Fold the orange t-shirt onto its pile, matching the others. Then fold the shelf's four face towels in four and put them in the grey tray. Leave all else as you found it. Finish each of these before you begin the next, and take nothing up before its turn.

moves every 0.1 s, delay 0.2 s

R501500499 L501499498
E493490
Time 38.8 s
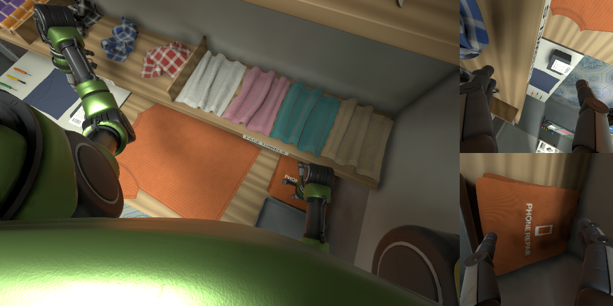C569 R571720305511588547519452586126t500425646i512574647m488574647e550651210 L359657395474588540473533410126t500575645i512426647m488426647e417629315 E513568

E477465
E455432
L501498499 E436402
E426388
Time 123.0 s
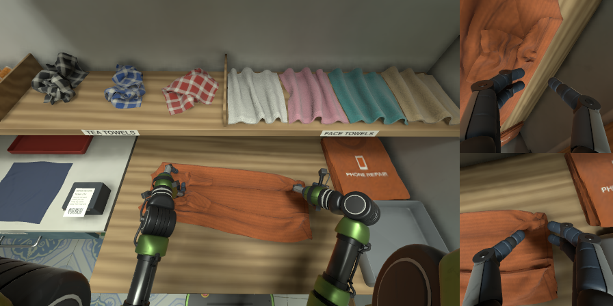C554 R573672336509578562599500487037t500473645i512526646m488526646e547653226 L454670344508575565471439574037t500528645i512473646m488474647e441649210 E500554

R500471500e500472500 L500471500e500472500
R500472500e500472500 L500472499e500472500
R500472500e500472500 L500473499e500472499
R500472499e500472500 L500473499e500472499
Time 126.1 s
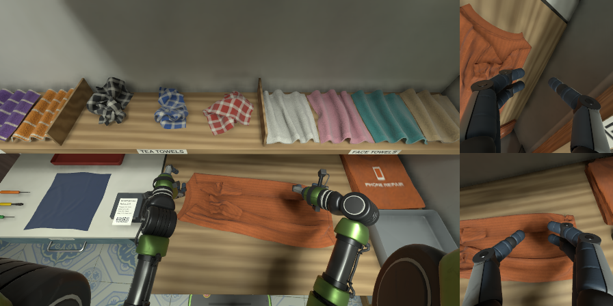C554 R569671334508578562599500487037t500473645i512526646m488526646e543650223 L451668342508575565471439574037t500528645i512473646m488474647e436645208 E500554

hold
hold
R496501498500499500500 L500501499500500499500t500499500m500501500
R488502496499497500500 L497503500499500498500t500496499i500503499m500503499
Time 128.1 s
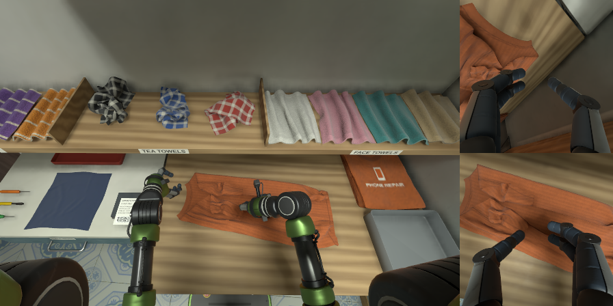C554 R519687330492588547596494528037t500473645i512526646m488526646e559653228 L443687354524579556454458578035t500527645i512474646m488475646e446652224 E500554

R449516497495488499500 L497517512496498493500
R449517497495487498500 L498517512496498492500
R449517499494485497500 L499517513494498491500
R449517499493483495500 L500517514491498490500
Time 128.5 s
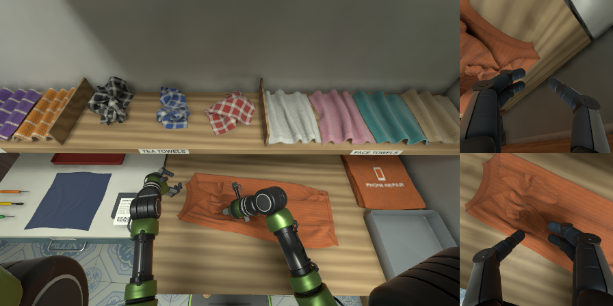C555 R503695326488591540591494541037t500473645i512526646m488526646e559657234 L443695355529579554449465578035t500527645i512474646m488475646e447656226 E500554

R449518500493481494500 L501517516489498490500
R450518500493480493500 L502517517488498489500
R450519501493479493500 L502517519487498489500
R450519501492479493500 L503517520487498489500
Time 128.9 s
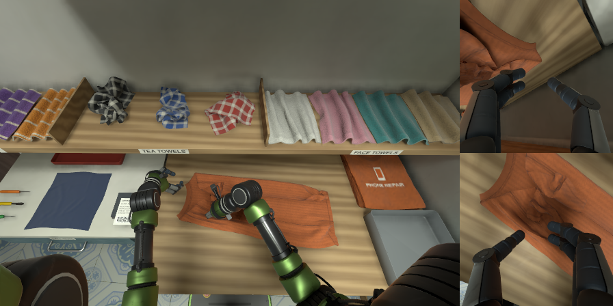C554 R486699330487594531582493557037t500473645i512526646m488526646e552655251 L443699363537580547444479580035t500527645i512474646m488475646e445655239 E500554

R450520501492479493500 L504517522487498489500
R451521501492480493500 L505518523487498489500
R451522502493480493500 L506518525487498489500
R452522503493480494500 L507518525488497489500
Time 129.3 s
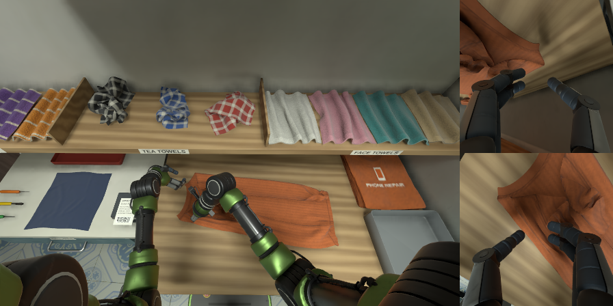C555 R470708327489597520565492575037t500473645i512526646m488526646e540654263 L444707366546581536441498580035t500527645i512474646m488475646e444657248 E500554

R456519503493482494500 L507516523489498490500
R462517502494484495500 L507514520490498491500
R471513501495487496500 L506510516492499494500
R479509500497490497500 L505507512494499495500
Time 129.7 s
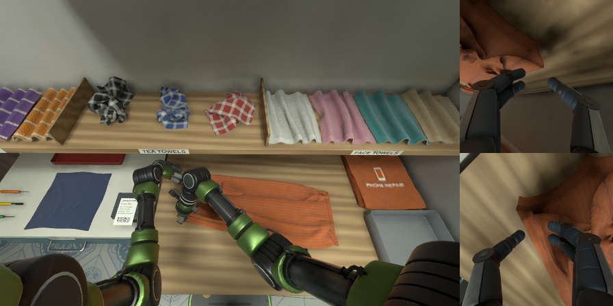C555 R455715328493599510548494588037t500473645i512526646m488526646e524646276 L446713373555579527439516578035t500527645i512474646m488475646e442656261 E500554

R488505499 L504504507
hold
hold
hold
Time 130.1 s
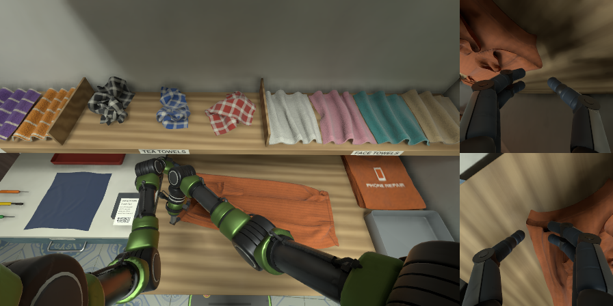C555 R449719328496600506538496592037t500473645i512526646m488526646e517640281 L448716377559578522440524576035t500527645i512474646m488475646e441654267 E500554

hold
R501501499t500504500i500496500m500496500 Lt500497500i500503500m500504500
R501503498t500505500i500495500 L500499499500500499500t500496500i500504500
R500506497499501500500t500502500i500499500m500499500 L499500499t500496500
